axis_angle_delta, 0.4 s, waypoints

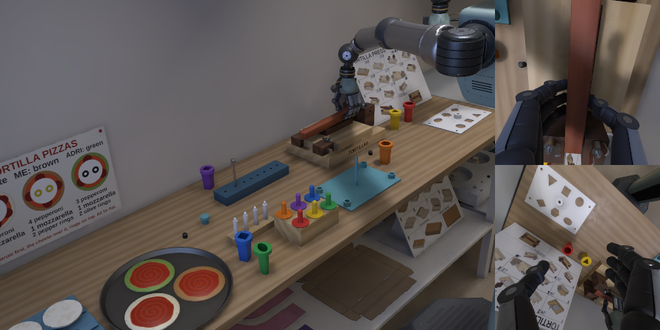R 473 -354 320, 0 0 -100, -64 77 0, 90, tips 0 -54 145, 23 53 146, 0 53 146, -23 53 147. L 651 -24 122, -1 9 -100, 100 1 -1, 24, tips 0 21 144, 23 -21 146, 0 -21 146, -23 -20 146. Base. Camera -580 1503 949, 68 -56 -47, -66 -74 -8

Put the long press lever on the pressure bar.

right position: 0.0 0.1 0.0; rotation: -0.90 0.41 0.16 0.1; thumb: 0.0 0.0 0.0; index: 0.0 0.1 0.0; middle: 0.0 0.0 0.0; ring: 0.0 0.0 0.0
left position: -0.1 -0.2 0.1; rotation: 0.51 -0.84 -0.17 0.1; gripper: 0.9; thumb: 0.0 -2.6 -1.2; index: 0.0 1.5 -0.5; middle: 0.0 1.4 -0.5; ring: 0.0 1.3 -0.4
base: 0.0 0.0 0.0
